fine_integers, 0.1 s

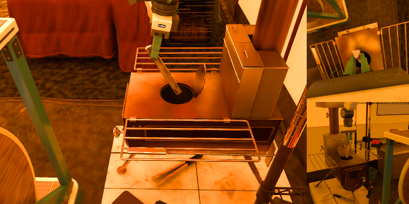R 416 -591 695, 0 19 -98, 100 0 0, 15. Camera -266 -616 1087, 76 4 -65, 3 -100 -2
41640,-59073,69491,-21215,-21205,-2066,1531

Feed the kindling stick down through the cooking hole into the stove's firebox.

41854,-61317,65472,-21255,-21233,-1892,10
